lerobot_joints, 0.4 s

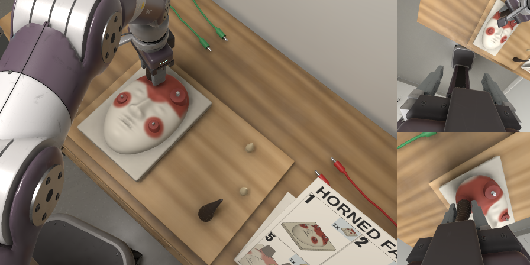R joints -8 63 14 66 0 37 41, 551 -117 102, 0 0 -100, -54 -84 0, 38. L joints -28 9 8 116 0 47 28, 348 39 364, 0 0 -100, 0 -100 0, 94. Torso joints 883. Base. Camera 194 -343 857, 34 10 -94, 42 -91 6
{"right_j1.pos": -8.2, "right_j2.pos": 62.8, "right_j3.pos": 14.4, "right_j4.pos": 65.5, "right_j5.pos": 0.5, "right_j6.pos": 37.3, "right_j7.pos": 40.8, "right_grip.pos": 40, "left_j1.pos": -27.6, "left_j2.pos": 8.5, "left_j3.pos": 7.6, "left_j4.pos": 116.5, "left_j5.pos": 0.0, "left_j6.pos": 47.4, "left_j7.pos": 27.6, "left_grip.pos": 100, "t1.pos": 883.0, "forward.pos": 0.0, "left.pos": 0.0, "turn_left.pos": 0.0}

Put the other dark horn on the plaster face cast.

{"right_j1.pos": -8.2, "right_j2.pos": 62.7, "right_j3.pos": 14.4, "right_j4.pos": 65.5, "right_j5.pos": 0.4, "right_j6.pos": 37.2, "right_j7.pos": 41.2, "right_grip.pos": 66, "left_j1.pos": -27.6, "left_j2.pos": 8.4, "left_j3.pos": 7.6, "left_j4.pos": 116.6, "left_j5.pos": 0.0, "left_j6.pos": 47.4, "left_j7.pos": 27.6, "left_grip.pos": 100, "t1.pos": 882.9, "forward.pos": 0.1, "left.pos": -0.1, "turn_left.pos": 0.0}
